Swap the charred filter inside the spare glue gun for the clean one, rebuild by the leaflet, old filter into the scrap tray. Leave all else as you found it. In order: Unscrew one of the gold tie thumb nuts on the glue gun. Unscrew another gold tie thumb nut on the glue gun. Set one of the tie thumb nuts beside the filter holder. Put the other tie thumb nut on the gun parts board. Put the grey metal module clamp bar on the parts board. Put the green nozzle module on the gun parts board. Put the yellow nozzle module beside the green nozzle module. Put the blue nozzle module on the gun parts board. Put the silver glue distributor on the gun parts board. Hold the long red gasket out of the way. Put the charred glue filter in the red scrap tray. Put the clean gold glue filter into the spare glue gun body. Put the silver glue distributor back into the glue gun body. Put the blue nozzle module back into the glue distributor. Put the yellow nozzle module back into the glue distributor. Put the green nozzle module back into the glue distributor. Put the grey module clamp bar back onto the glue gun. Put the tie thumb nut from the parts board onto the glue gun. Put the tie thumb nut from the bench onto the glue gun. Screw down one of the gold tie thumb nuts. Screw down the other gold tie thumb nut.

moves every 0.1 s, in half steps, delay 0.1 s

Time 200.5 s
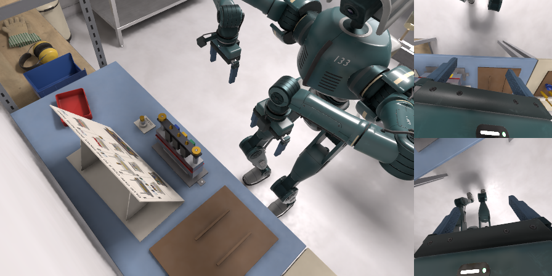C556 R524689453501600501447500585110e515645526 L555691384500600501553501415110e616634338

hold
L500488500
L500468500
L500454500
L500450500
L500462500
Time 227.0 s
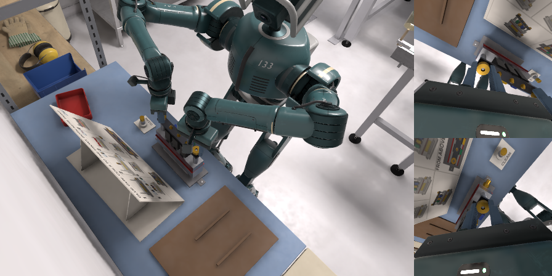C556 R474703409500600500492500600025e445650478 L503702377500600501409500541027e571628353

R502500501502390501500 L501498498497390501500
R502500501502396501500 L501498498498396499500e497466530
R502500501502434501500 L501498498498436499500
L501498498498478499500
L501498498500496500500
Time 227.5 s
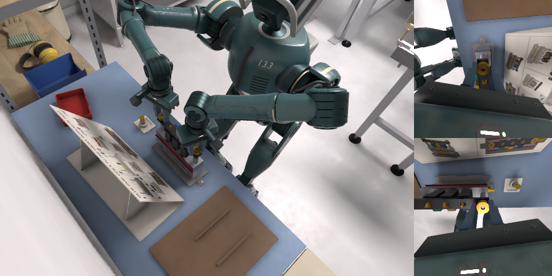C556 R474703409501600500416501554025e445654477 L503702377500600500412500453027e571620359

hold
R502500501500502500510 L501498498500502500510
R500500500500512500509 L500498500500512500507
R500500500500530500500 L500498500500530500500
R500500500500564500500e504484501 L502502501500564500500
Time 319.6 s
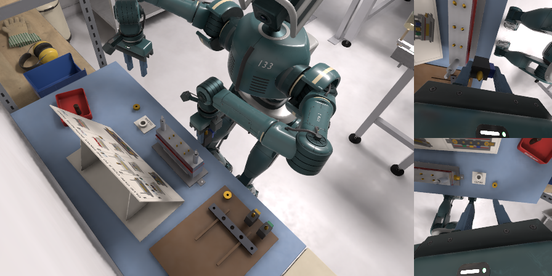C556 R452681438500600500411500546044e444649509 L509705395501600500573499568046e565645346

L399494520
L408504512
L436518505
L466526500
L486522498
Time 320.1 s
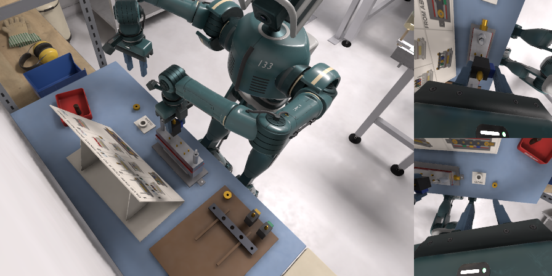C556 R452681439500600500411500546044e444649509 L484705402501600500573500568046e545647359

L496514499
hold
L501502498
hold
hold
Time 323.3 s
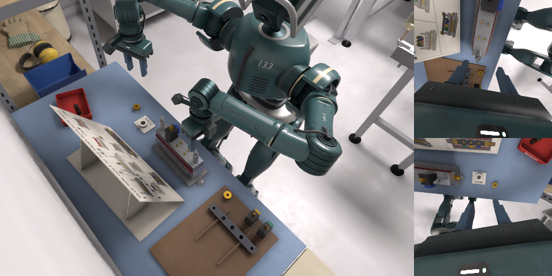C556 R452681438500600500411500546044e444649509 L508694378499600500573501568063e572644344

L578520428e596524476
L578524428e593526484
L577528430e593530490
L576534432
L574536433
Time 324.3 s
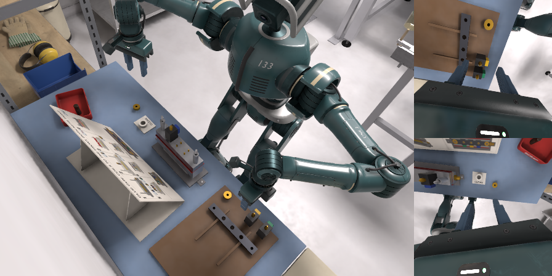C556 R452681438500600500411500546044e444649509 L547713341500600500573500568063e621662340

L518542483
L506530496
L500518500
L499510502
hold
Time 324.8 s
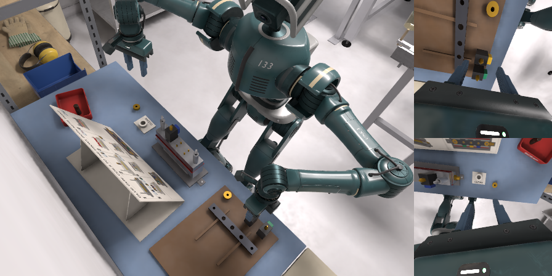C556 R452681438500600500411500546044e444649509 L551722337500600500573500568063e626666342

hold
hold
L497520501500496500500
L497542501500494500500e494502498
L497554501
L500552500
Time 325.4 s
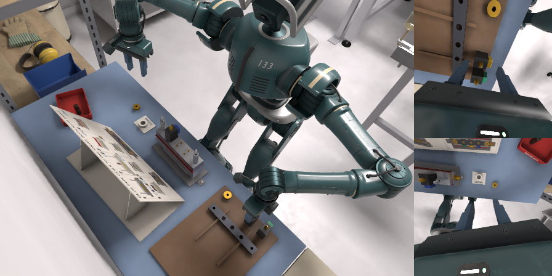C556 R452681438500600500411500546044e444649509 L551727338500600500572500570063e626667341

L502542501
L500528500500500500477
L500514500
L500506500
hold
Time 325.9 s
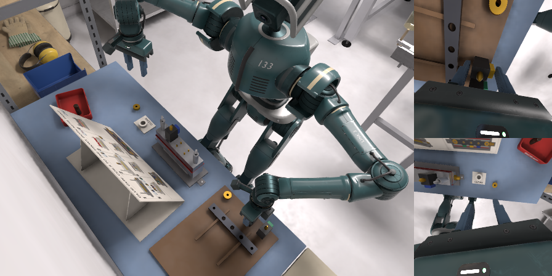C556 R452681438500600500411500546044e444649509 L551736338500600500572500570047e625669341

hold
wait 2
L500488500
L497472501
L486448512
L473428525
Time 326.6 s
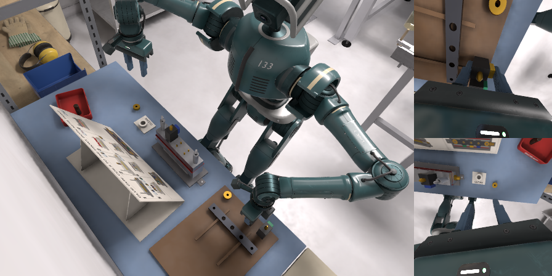C556 R452681438500600500411500546044e444649509 L550734338500600500572500570046e625668341

L459420535
L448422544e448462485
L442426551500502500500
L441428553
L441432554
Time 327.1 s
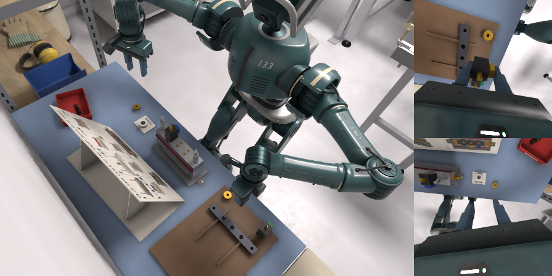C556 R452681438500600500411500546044e444649509 L537712350500600500572500569046e610658337

L439434554
L436438557e423454505
L433442558
L432444560
L432450562
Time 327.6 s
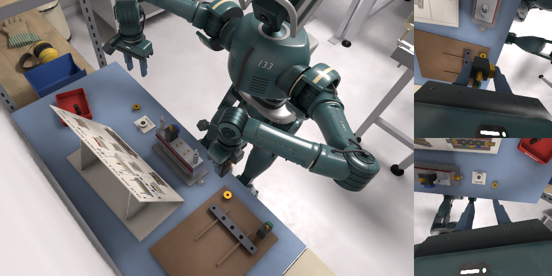C556 R452681438500600500411500546044e444649509 L520694366501600500572500569046e588647339

L429458565499502502500
L426466567e415464536
L424480568
L424500568
L431530560
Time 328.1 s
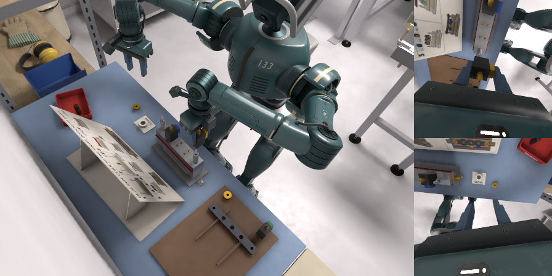C556 R452681439500600500411500546044e444649509 L500686384501600500573500569046e563639350

L444558549
L464576533
L480578517501502503500
L492564506
L497544501
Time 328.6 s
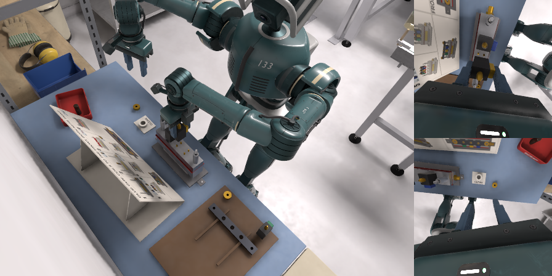C556 R452681438500600500411500546044e444649509 L489703394500600500573500568046e552647353

L500526500
L502516501
hold
hold
hold
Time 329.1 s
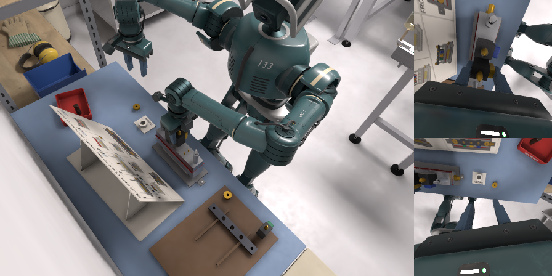C556 R452681438500600500411500546044e444649509 L489708394500600500573500568046e552649352

L500500500
L500502500
L500506500499498497500
L500508500
L500510500500500500500
L500510500e503498499
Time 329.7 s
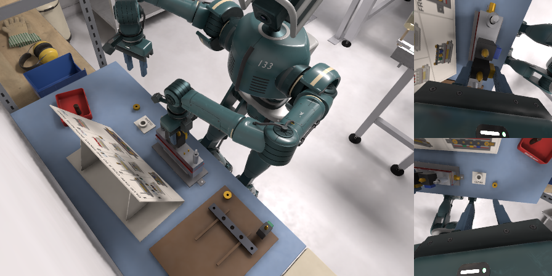C556 R452681439500600500411500546044e444649509 L489710394501600500573500569046e551650352

L500510500
L500508500
L502508501
hold
L500500500
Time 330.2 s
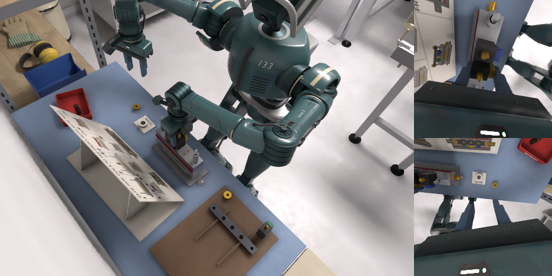C556 R452681438500600500411500546044e444649509 L489712394500600500573500568046e551650352

hold
hold
L500500500500500500510
L500500500500500500507
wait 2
L503488499500500500509
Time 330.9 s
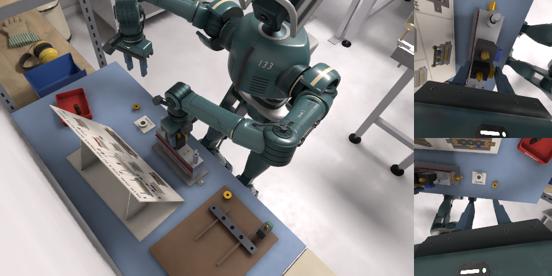C556 R452681438500600500411500546044e444649509 L489712394500600500573500568053e551650352

L505466497
L515442486
L531426468
L551432451
L568448440
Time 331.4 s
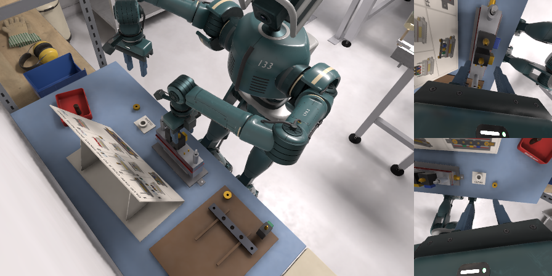C556 R452681439500600500411500546044e444649509 L494699389500600500573500568053e561644349

L576468432
L580484427e597504466
L581498425e600510471
L581506425
L581512425
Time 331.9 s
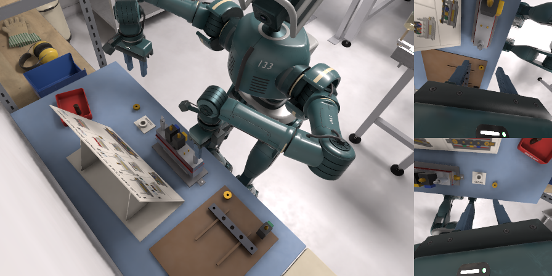C556 R452681439500600500411500546044e444649509 L515693370500600500573500568062e587646340

L580520427
L580524427
L578528428
L577532430e587532509
L577536430e586532515
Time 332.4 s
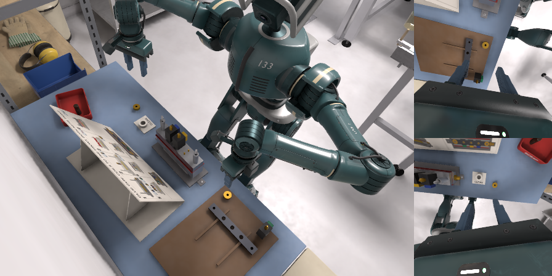C556 R452681438500600500411500546044e444649509 L535699352500600500573500568062e608655338

L574540431e576534518
L572546433501500498500
L566552437
L557556447
L541554463
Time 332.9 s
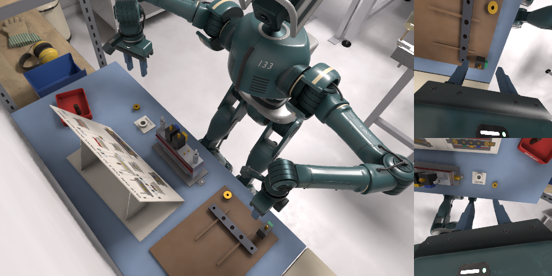C556 R452681438500600500411500546044e444649509 L556712331500600500573500568062e631665344

L521544481
L506532494
L500520500
L500510500
L500504500
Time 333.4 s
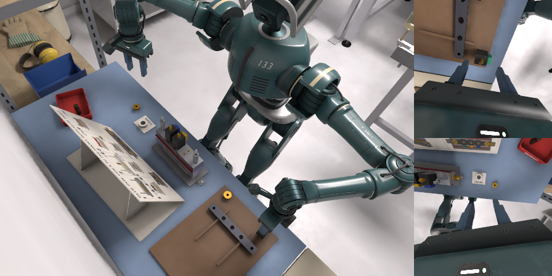C556 R452681438500600500411500546044e444649509 L560721328500600500573500568062e633668345

hold
hold
L500522500
L500544500500502500500
L502554501
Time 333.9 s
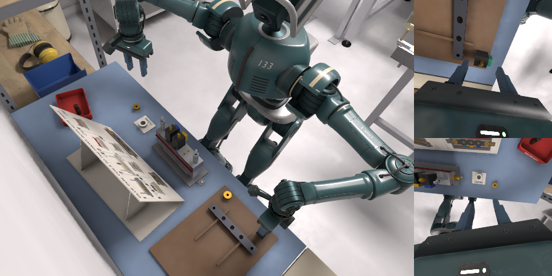C556 R452681439500600500411500546044e444649509 L560727328500600500573500568062e633668345

L500552500
L499540502
L500526500500500500477
L500514500
hold
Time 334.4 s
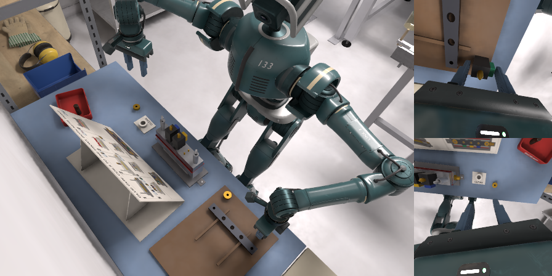C556 R452681438500600500411500546044e444649509 L560736328500600500574500568051e633670345

L500502500
hold
hold
L500488500500500500504
L497472503
L486448512
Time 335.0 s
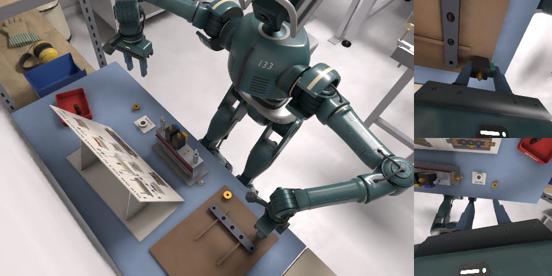C556 R452681438500600500411500546044e444649509 L560734328500600500574500568046e633670345

L471428526e482478492
L456422538
L445424547
L441430553
L439432554
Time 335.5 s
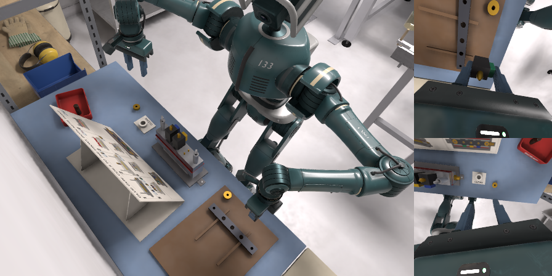C556 R452681438500600500411500546044e444649509 L550716337500600500574500568046e626665342

L436436557e436460484
L433440558e428456488
L433444558e423458492
L432446560e421456498
L432448562499500502500
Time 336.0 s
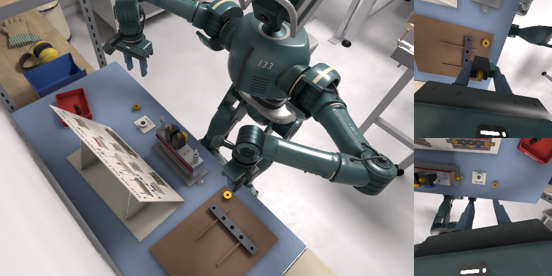C556 R452681438500600500411500546044e444649509 L530698355501600500574499568046e603652338

L429452563
L427460565
L426468569
L423478570
L424492568e412474533
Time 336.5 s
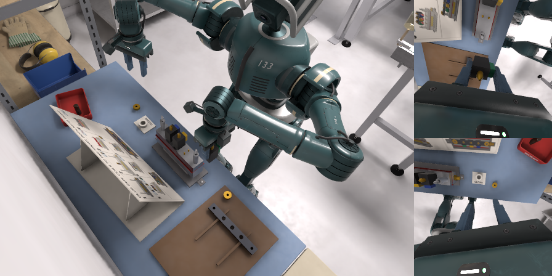C556 R452681438500600500411500546044e444649509 L513688372501600500574500568046e583644341

L429520563
L438546556
L459568537
L477576518
L492564506
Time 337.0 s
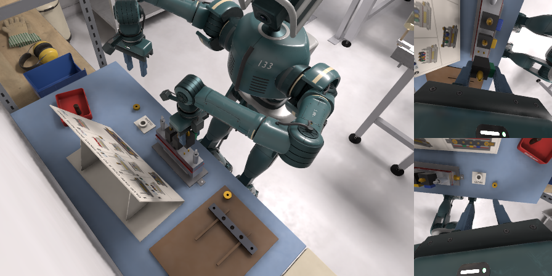C556 R452681439500600500411500546044e444649509 L497701387501600500573500568046e561645348

L497544501
L500526500
L502514501
L502506501
hold
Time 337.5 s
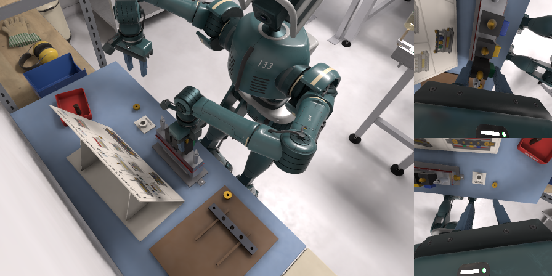C556 R452681438500600500411500546044e444649509 L496708387500600500573500568046e560649347

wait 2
L500500500
L500502500500498500500
L500504500
L500508500
L500510500
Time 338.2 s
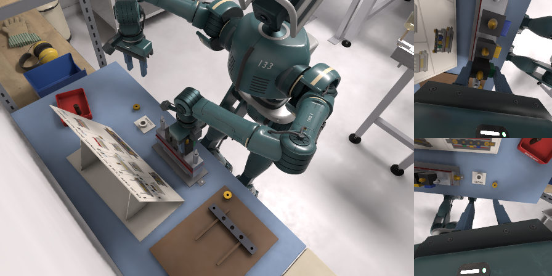C556 R452681438500600500411500546044e444649509 L496710387500600500573500568046e560649347

L500508500
L500508500
L500510500
L500508500
hold
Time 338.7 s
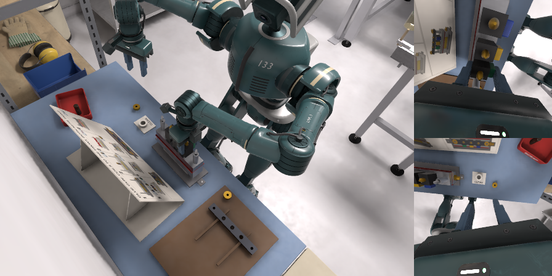C556 R452681438500600500411500546044e444649509 L496712387500600500573500568046e560650347

hold
L502500501500500500510
L502500501500500500507
L500500500
hold
L500500500500500500509
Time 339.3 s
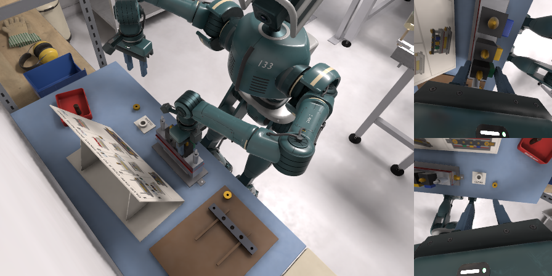C556 R452681438500600500411500546044e444649509 L496712387500600500573500568053e560651347

L500492500
L501482498500500500487
L505460491
L513444479
L530446457e549474486
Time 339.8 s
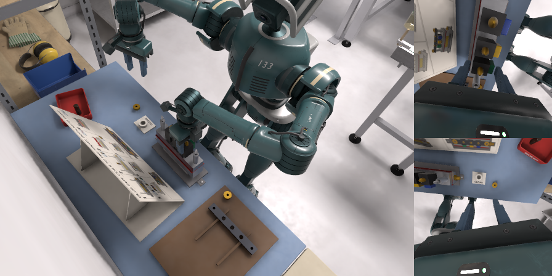C556 R452681438500600500411500546044e444649509 L497706385500600500573500568046e563647346

L544464434
L553486420
L556502417
L555516419
L555524421
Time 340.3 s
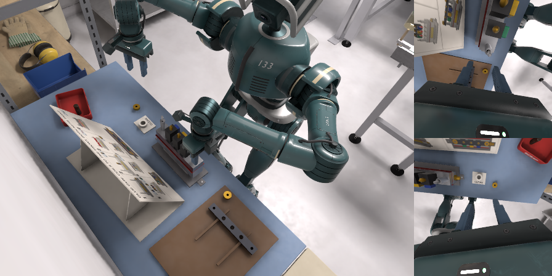C556 R452681438500600500411500546044e444649509 L508700368500600500573500568044e578648341

L553532420
L552536422e564524491
L552540424e563522495
L549544425
L548550427
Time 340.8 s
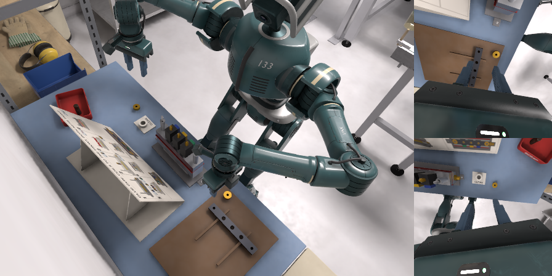C556 R452681439500600500411500546044e444649509 L524710345500600500573500568044e600657337

L547554433
L537556445
L527554460
L516544478
L505532491
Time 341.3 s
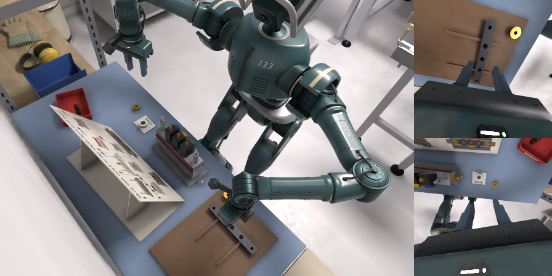C556 R452681438500600500411500546044e444649509 L534724330500600500573500568044e609664337

L501520498
L499512502
L499506502
hold
hold
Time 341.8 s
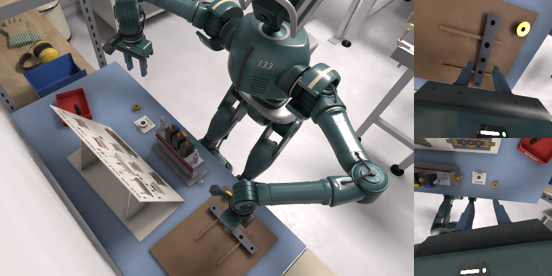C556 R452681438500600500411500546044e444649509 L534729329500600500573500568044e609665337

hold
L500516500500502500500
L500534500
L500542500
L499540502e494508498
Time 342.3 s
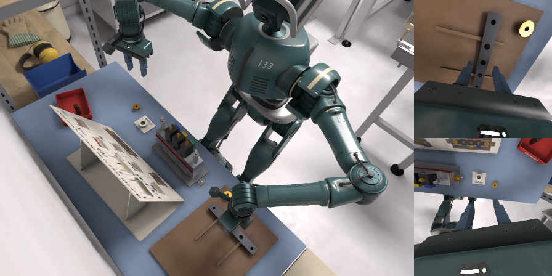C556 R452681438500600500411500546044e444649509 L534735329500600500574500568044e608667336

L500530500e490502499
L500520500500500500474
L500512500
L500506500
hold
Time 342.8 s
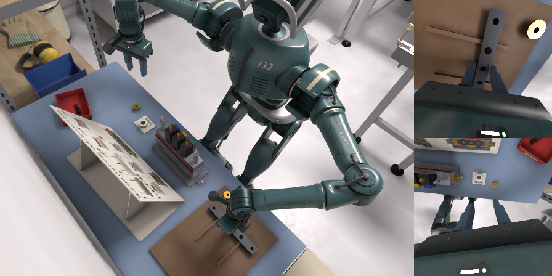C556 R452681438500600500411500546044e444649509 L534740329500600500573500568028e607667336

hold
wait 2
L500490500
L499474502
L497444503
L494420506
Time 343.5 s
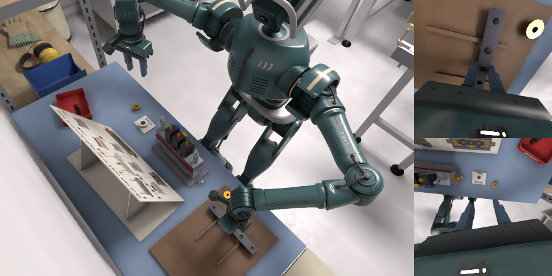C556 R452681438500600500411500546044e444649509 L534738329500600500573500568026e607667336

L488406513
L482404524
L474406534
L470412543e468458502
L463418551
